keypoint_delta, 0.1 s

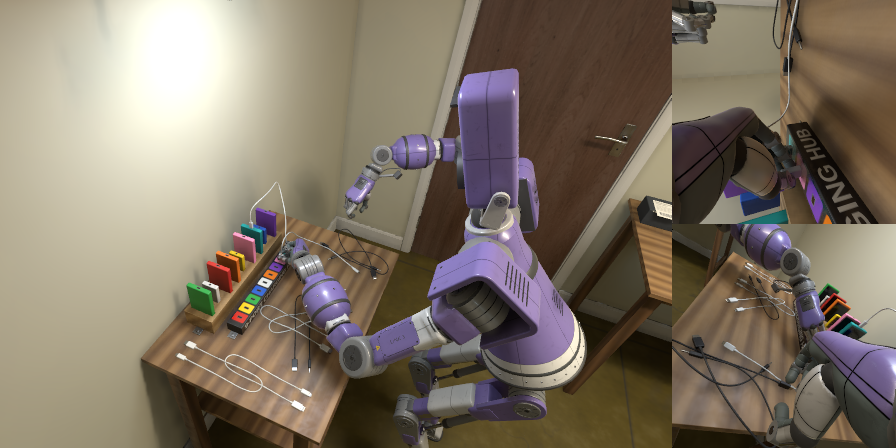R 148 928 1098, -2 100 -3, -67 -3 -74, 16, tips 17 25 107, 17 68 108, 7 44 74, -10 40 66. L -93 993 946, -74 57 37, -44 1 -90, 1, tips 15 -39 124, 23 -55 125, 7 -55 125, -10 -43 56. Base. Camera 1049, 5 66 75, 100 -8 0

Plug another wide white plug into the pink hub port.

R500500500502500503496500496t500500500i500500500m500500500r500500500 L499507498502502502499503494t505467483i497518491m498517490r500500500
